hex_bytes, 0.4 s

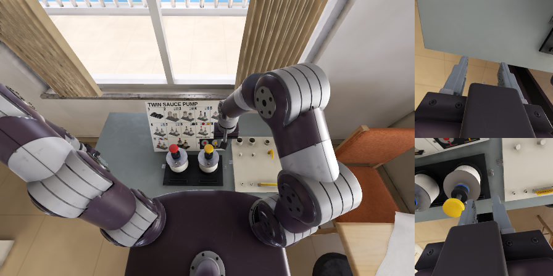R 72 628 364, 0 100 0, 100 0 0, 30. L -464 655 264, 1 100 -1, 100 -1 2, 54. Base. Head 0 58. Camera 869, 0 85 53, 100 0 0

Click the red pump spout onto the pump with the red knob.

8B2C5A9DD7FE821800AE68058008028008008006D7800800800800800
